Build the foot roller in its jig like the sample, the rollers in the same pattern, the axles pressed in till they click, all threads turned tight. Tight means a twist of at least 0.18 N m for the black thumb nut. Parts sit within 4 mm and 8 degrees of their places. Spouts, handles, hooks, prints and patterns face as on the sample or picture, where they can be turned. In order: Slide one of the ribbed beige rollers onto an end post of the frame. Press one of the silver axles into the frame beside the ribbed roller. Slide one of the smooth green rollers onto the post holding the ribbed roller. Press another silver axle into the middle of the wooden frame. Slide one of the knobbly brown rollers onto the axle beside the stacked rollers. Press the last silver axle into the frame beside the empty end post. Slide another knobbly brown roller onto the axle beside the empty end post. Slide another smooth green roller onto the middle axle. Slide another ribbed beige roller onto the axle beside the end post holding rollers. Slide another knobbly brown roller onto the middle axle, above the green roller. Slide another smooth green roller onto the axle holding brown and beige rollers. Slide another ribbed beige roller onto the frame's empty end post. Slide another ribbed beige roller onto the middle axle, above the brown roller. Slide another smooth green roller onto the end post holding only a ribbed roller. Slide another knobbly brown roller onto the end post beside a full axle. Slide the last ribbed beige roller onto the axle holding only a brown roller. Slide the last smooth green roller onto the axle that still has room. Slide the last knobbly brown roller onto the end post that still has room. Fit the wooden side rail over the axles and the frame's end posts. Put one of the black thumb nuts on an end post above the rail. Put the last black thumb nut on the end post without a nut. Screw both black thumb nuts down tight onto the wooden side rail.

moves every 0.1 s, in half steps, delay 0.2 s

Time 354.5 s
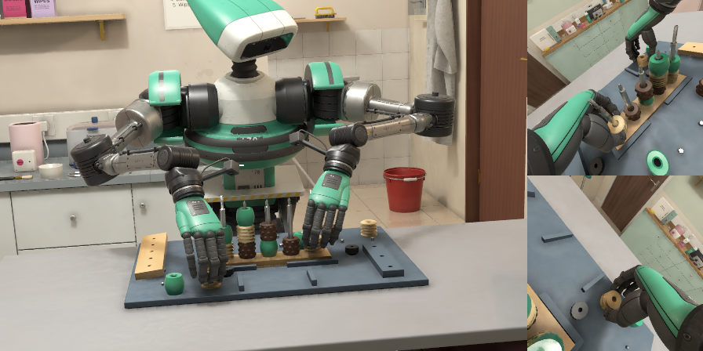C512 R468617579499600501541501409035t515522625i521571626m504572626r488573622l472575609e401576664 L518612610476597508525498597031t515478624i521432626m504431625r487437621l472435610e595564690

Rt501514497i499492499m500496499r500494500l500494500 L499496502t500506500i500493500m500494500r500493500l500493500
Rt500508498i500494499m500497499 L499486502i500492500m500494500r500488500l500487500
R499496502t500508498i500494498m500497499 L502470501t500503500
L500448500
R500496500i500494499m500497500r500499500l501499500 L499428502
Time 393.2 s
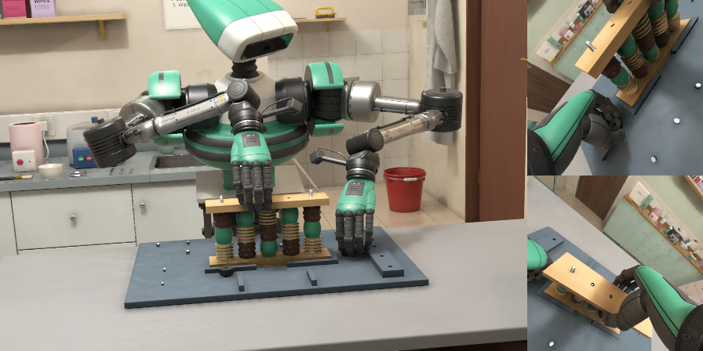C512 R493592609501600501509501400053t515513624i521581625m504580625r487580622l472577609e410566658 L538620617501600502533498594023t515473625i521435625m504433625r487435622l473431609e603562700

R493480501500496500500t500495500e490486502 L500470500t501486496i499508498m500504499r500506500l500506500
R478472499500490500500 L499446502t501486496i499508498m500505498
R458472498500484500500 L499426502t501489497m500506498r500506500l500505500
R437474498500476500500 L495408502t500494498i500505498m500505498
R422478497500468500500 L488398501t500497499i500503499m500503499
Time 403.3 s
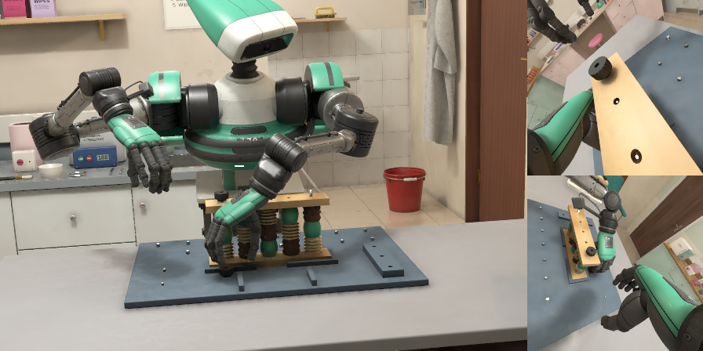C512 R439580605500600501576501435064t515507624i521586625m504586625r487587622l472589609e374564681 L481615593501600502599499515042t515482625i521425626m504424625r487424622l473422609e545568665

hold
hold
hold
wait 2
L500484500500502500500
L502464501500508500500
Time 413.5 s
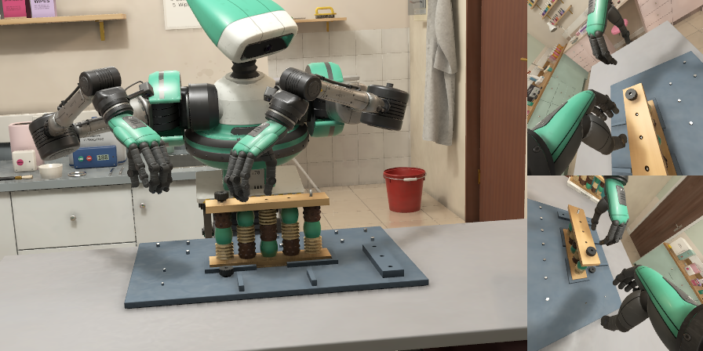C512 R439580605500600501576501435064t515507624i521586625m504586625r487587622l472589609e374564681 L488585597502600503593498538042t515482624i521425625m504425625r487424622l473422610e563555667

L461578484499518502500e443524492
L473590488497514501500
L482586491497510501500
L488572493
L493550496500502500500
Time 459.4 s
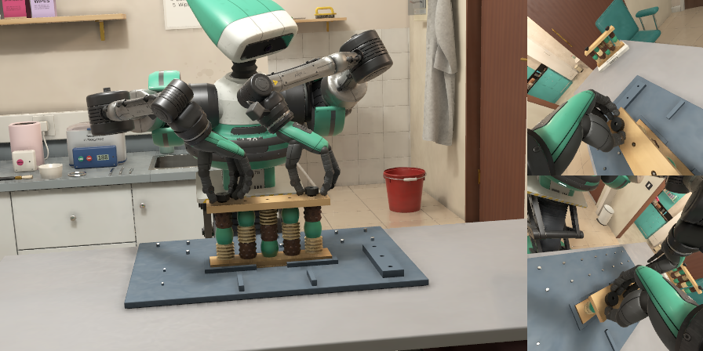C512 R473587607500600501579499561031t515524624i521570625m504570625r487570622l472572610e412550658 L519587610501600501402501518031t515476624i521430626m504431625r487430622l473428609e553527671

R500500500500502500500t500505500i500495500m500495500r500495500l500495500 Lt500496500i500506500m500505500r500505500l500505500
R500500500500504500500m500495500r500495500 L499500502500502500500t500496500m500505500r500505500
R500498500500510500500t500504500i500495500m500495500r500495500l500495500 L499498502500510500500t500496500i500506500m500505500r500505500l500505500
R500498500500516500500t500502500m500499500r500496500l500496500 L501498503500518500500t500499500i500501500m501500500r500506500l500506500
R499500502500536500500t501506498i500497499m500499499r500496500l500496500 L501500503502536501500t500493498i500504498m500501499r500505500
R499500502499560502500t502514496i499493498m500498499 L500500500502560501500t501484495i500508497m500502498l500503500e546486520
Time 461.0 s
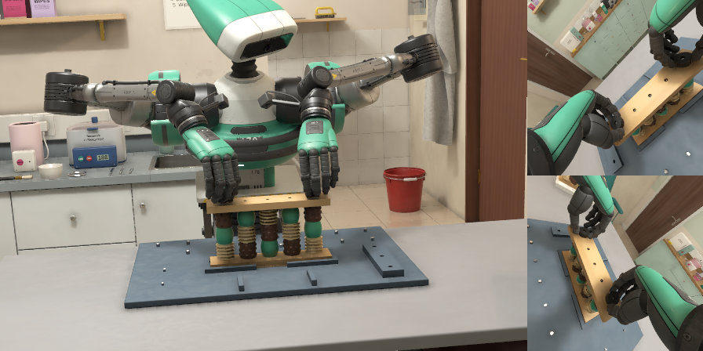C512 R473588607500600501561501421017t513531624i521564625m504561624r487559622l472561610e386538672 L518587610502600502518498598018t515470624i520436626m504438625r487442622l473440609e587531687

R503498499501594503500t507519494 L497498501502594501500t502485495i500511497e497568476
R503498499501598503500 L497498501502600501500m501503499
R503500499500606504500 L499498502503606504500t503483495
R503500499500608504500e605486468 L499498502503608504500
R503500499501608503500 L499498502502608501500
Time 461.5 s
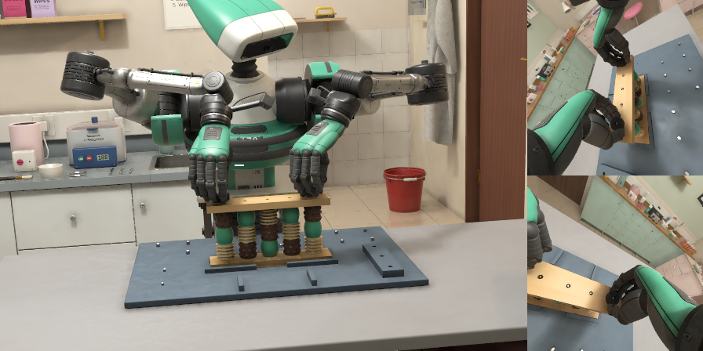C512 R473588607500600502476502403017t513531624i521564625m504562625r487559622l472561610e400529667 L519587610502600502588497548018t515471624i521437625m504439624r487442622l473440609e589546684

R502500501501594503500e593502479 L497498501502596501500
R502500501501574503500e577494491 L497498501502576501500e423490461
R502498501501546503500t507519493 L498498504501546498500
Lt500484495
R502498501502504501500
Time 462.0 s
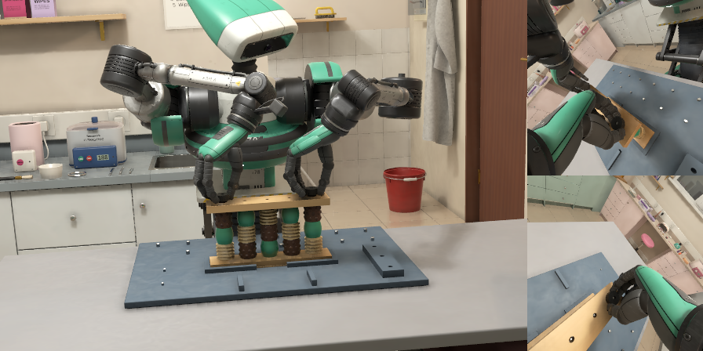C512 R473588607500600501409500458017t513531624i521565625m504562625r487559622l472561610e424527662 L518587610500600502592501462018t516471624i521437626m504439624r487442622l473440609e571550671

hold
Rt506516495i499488496 Lt500486496i500509497m500502499
R501498498502496501500t502507498i500494498m500498499 L499496502501498498500t500493499i500504499m500501500
R501498498500490500500t499500500i500499500m500501500 L499496502499492497500t501500500i500499500m500499500
R500498500500466500500t499499500i500501500r500501500l500501500 L499498502499474497500t500501500r500499500l500499500
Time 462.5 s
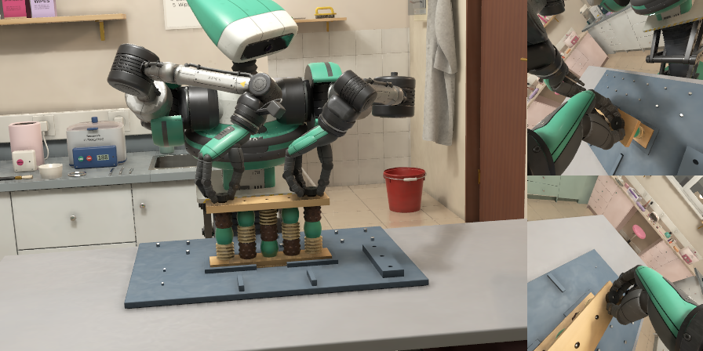C512 R473588607499600501406500465017t515532623i521566625m504562625r487559622l472561610e426528661 L518587610500600502589500455018t516471624i521437626m504439624r487442622l473440609e568550670

R500500500500436500500t500499500i500501500m500502500r500502500l500502500e452482513 L501498503499450497500i500498500m500498500r500498500l500498500
R500500500501414498500t500498500i500502500m500502500r500503500l500503500 L501500503499432497500t500501499i500497500m500497500r500497500l500497500
R499498502501400498500t500497500i500504500m500504500r500505500l500505500 L501498503499420497500t501503499i500496500m500496500r500495500l500495500e570488544
R499498502500394500500t500495500i500504500m500506500r500509500l500509500 L500500500498416499500t501504500i500495500m500494501r500490500l500490500
R499500502500392500500m501505500r500508500l500508500e406514532 L500500500498414499500t500502500i500497500r500491500l500491500
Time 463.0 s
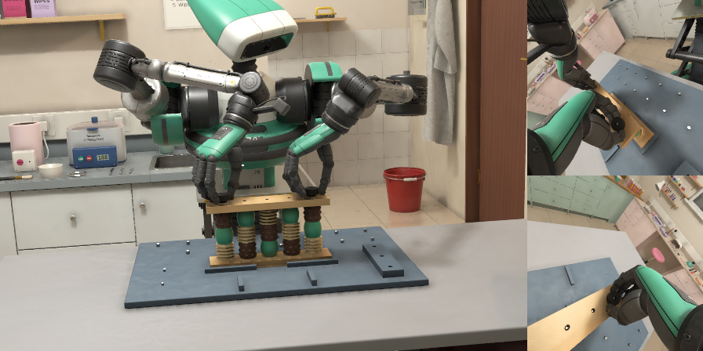C512 R474588607499600501430501429022t514529624i521568625m503565625r487561622l472563610e416525664 L518587610502600502599499487024t515475625i521435626m504437625r487440622l473438609e578550675

R500500500501392498500m501502500 L502500501498414499500t499500500r500494500
R498498499500392496500t501499501i501501500 L502500501498414499500
R498498499500398496500i501500500e438540523 L500500500498418499500m500499500e515464524
R496500498499404497500 L498500499498424499500
R499498497501406498500i500498500 L500500500498426499500
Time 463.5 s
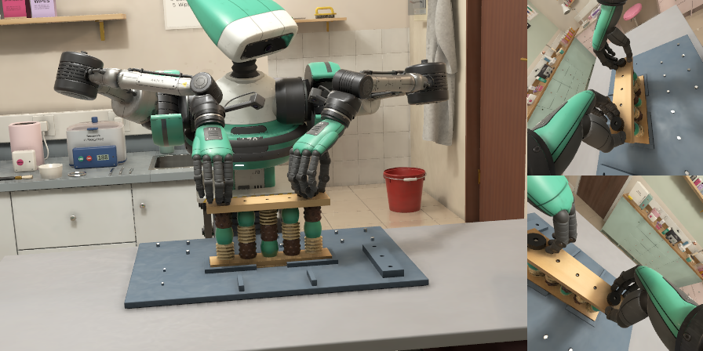C512 R474588607499600501524502403032t514524624i521572625m504570625r487570622l472572610e392531671 L519587610502600502578497562031t515477624i521430626m504431625r487430622l473428609e591544686

R500498496501408498500e493558487 L502500501498426499500e485464499
R500498496501408498500e508570477 L503500499498426499500
R496502498501404498500 L500500500498422499500
R498502499501396498500 L498500499498418499500
R501498498501392498500 L500500500498416499500
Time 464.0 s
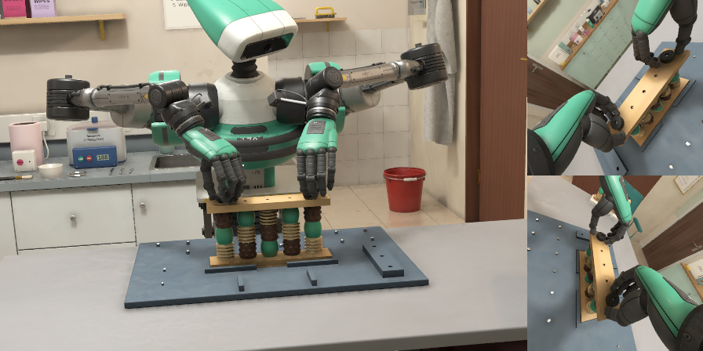C512 R473587607499600501590501457031t515524625i521570625m504570625r487570622l472572610e387545670 L519587610501600502520498598032t515477624i521431626m504430625r487430622l473428609e589534687

R503498499501394498500 L500500500500416500500e435474465
R503500499500410500500 L501500498501430498500
R502500501500434500500e574488476 L500498500499448497500t501499500
R502500501500464500500 L499500502500470500500t502497500
R500498500499488502500 Lt503496500
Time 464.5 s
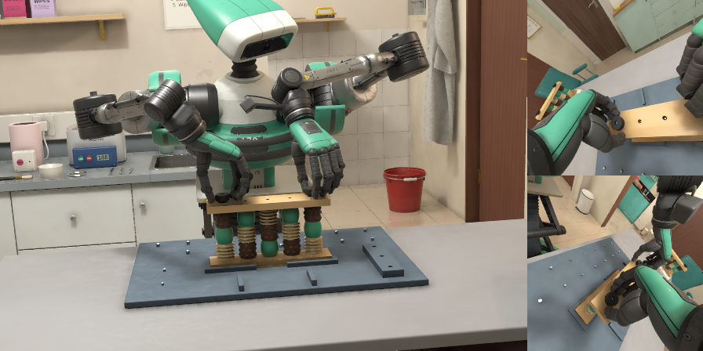C512 R473588607501600502588499547031t515524625i521570625m504570625r487570622l472572610e407551659 L519587610501600501449499586034t513479624i521430626m504430625r487430622l473428609e575528679

Lt503495500
hold
Rt500504500i500497500m500498501r500497500l501497500 Lt503498500i500503500m500503500r500503500l500503500
R500500500500502500500t500506500i500495500m500496501r500495500l501495500 L499500497500502500500t502499500i500506500m500505500r500505500l500505500
R498500499500504500500t500506500i500495500m500495500r500495500 L499500497500504500500m500505500r500505500l500505500
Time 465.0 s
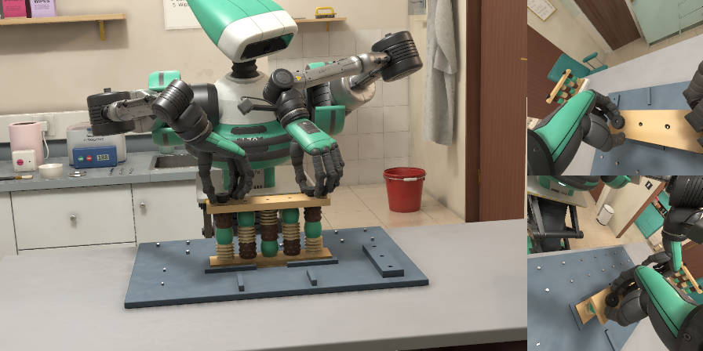C512 R474587607500600502580499560031t515524625i521570625m504570625r487570622l472572610e412550658 L518587610501600501438499578032t513478625i521430626m504430625r487430622l473428609e572528678

R498500499500510500500t500501500i500495500m500494500r500495500l500495499 L498500499500510500500i500503500m500505500r500505500l500505500
R500500500500518500500t500504499i500499500m500499500r500495500l500495499 L498500499500520500500t503488498i500504499m500501499r500505500l500505500
R500500500500538500500t500512497i499495499m500499499 L500500500502540501500t503480495i500508497m500502498
R499500502499560502500t502520494i499492497m500498498 L500500500502564501500t503478494i500509497m500502498e548510525
R499500502499576502500t503521493i499490497m500496498 L500500500502582501500t503477494i499510497m500503499
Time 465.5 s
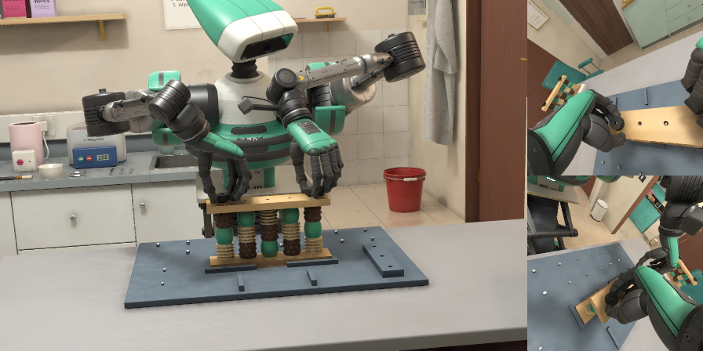C512 R473588607500600502586499551021t515528625i521565626m504564626r487562622l473564609e410550658 L518587610501600501448499586028t514478625i521435626m504436625r487438622l473436609e574528678

R501500503500584500500t504521493i499487496m500495499r500499500e426484537 L500498500502592501500t503477494
R502500501500588500500r500498500l500498500 L502498501503594504500
R502500501500590500500 L502500501503596504500t501483495i500512497m500506499r500502500l500502500
R502500501500590500500t505520493 L500500500501596503500t500486496i500511497e527534512
R502500501500590500500i500488496 L498500499501596503500t500484495i500512496m500506498r500502500
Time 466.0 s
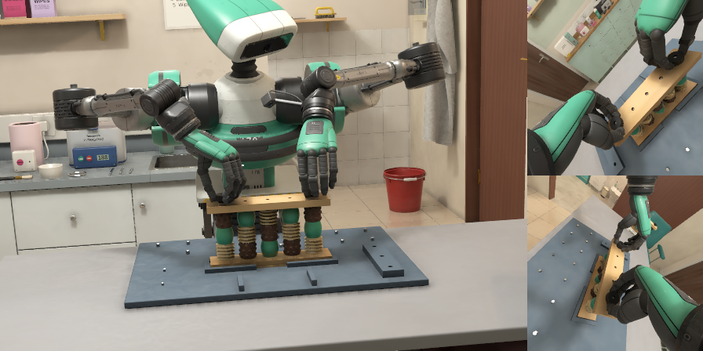C512 R473588607499600501598501479017t514531624i521565625m504562625r487560622l473562609e391548667 L518587610501600503525497597018t516469623i521436625m504436625r487439622l473437609e588535686

R502500501500590500500t505519494i500489497m500497499e494456515 L498500499501596503500t500482494
R504500502499588502500t505518495 L500498500501596503500
R504500502499588502500 L500498500502596501500t501481494i499510497
R502500501499590502500t505516495i499490497m500497499 L498498499502596501500e447524451
R503500499501590503500t506514496i499491498m500498499e554460479 L498498499502596501500
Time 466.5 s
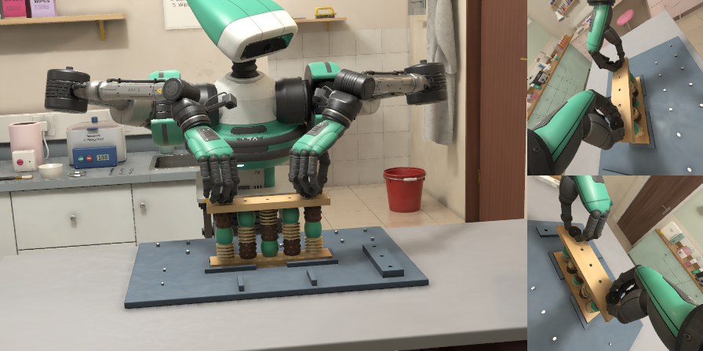C512 R473588607500600501550501413017t513531624i521565625m504562625r487559622l473561609e386538672 L519587610502600502591498541018t516470624i521438625m504437625r487442622l473439609e590545684

R503500499501588503500t506512497i499492498 L498498499502594501500
R503500499501574503500t506511497 L497498501502580501500
R502500501501556503500i500492498 L496498500502560501500
R500500500499532502500t505510497m500498499 L496498500503534499500
L496498503501512498500
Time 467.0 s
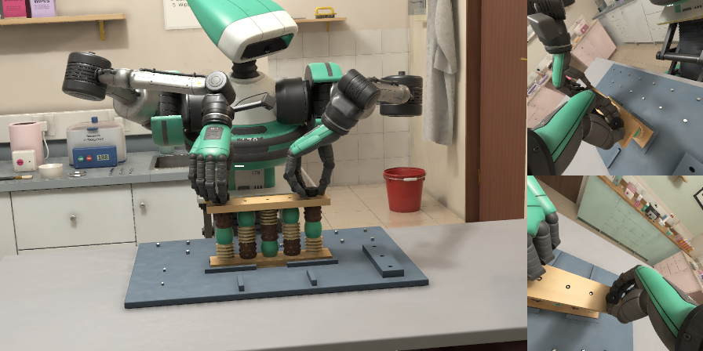C512 R473588607500600501477501403018t514531624i521565626m504563625r487559622l473561609e399530667 L519587610501600501593500463018t517470624i521437625m504438625r487442622l473439609e573550672

Rt505511497i499491497 Lt498481494
Rt505514496i499490497
Rt504511497i499492498 Lt498485496i500508498m500503499
R501500498502494501500t501504499i500497500m500499500 L496498500501494498500t500495499i500503500m500501500e503490504
R500500500502484501500t500499500i501501500m500501500r500501500l500501500 L496498500499484497500t501500500i500499500m500499500r500499500l500499500
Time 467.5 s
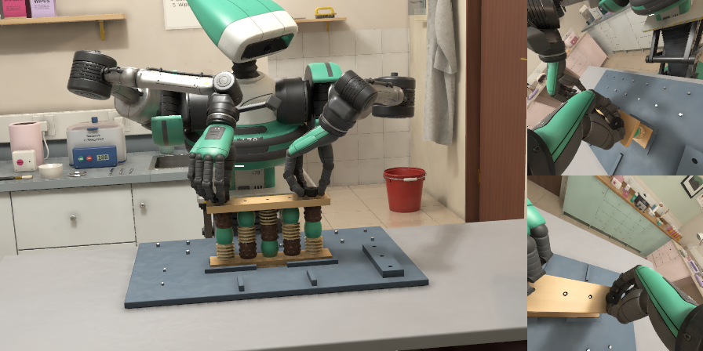C512 R473588607500600500469500405018t514531624i521565625m504562624r487559622l473561609e402529666 L519587610501600502589500454018t517471624i521437625m504438625r487442622l473439609e568550670

R500500500502460501500t500499500i501501500m500502500r500502500l500502500 L497498501499458497500t501501500i500498500r500498500l500498500
R501500498502436501500t500498500i500502500m500503500r500503500l500503500e452518518 L497500501499430497500t500501500i500498500m500498500r500497500l500497500
R500500500500420500500t500497500i500502500m500503500r500503500l500503500 L499500502499414497500t500501500i500497500m500497500r500497500l500497500
R499500502501414498500t500494500i500505500m500505500r500506500l500507500e444526525 L501500503498406499500t500503499i499496499m500495500r500496500l500496500e574482553
R497500501501412498500r500508500l500508500 L501500503498404499500i499495500
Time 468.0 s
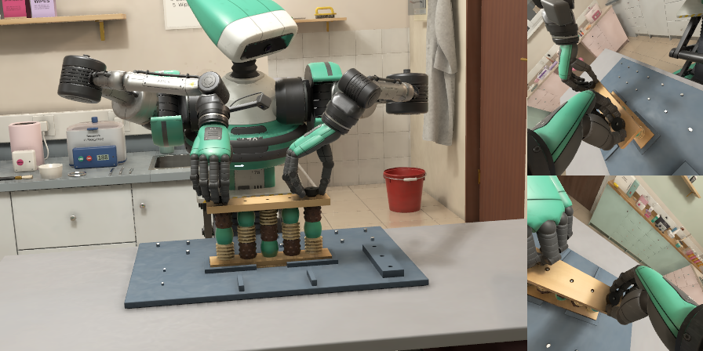C512 R473588607499600501505501400023t515528625i521567626m504565625r487562622l473564609e396531668 L518587610502600502600498492023t517474625i521436626m504436625r487439622l473437609e577549674

R496500498499410497500 L502500501498404499500m500498500
R497502496501410498500t500499500i500500499 L500500500498404499500t499500500i500498500m500498500r500494500l500494500
R499500497501412498500t500501500i500498500 L500500500498404499500i501499500r500494500e514454525
R499500497501412498500 L500500500498404499500
R498498499499410497500e527530474 L501500498498404499500
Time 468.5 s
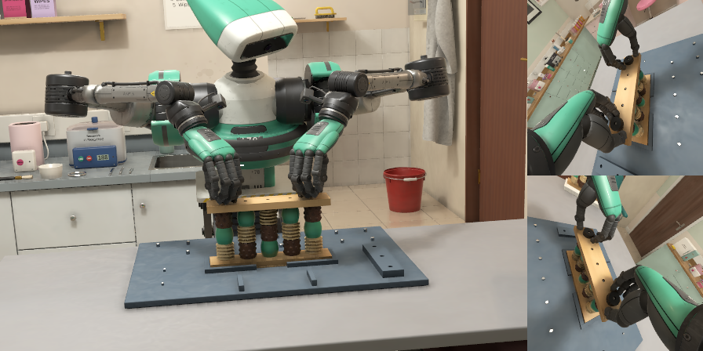C512 R473588607499600501577501436032t515523624i521571625m504570625r487570622l473572609e386540672 L518587610501600502569497573031t517477624i520431625m504431625r487433622l473430609e591542686

R498498499499410497500 L501500498496404498500
R501500498498410499500 L501500498497404496500
R501502498500410500500 L501500498499404497500e439468465
R501500498500414500500 L501500498499406497500
R503498499500428500500e579498470 L500500500499420497500
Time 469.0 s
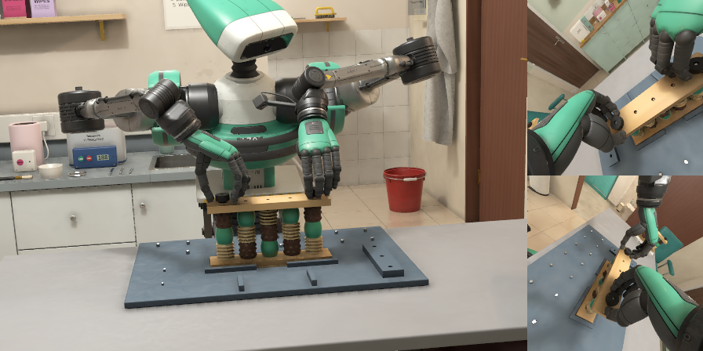C512 R473588607500600501599500515031t515524624i521570626m504570625r487570622l473572609e395549664 L518587610501600502487499599031t516476624i521431625m504431625r487430622l473428609e585531685

R502500501500446500500 L500498500499440497500t501498500
R500498500499470502500 L500498500501466498500t501495500i500501500r500504500l500504500
R500500500499490502500 Lt501489498i500504499m500501500r500505500l500505500
Lt502484497i499507499m501503500
Lt502498500i500499500m500499500r500496500l500496500
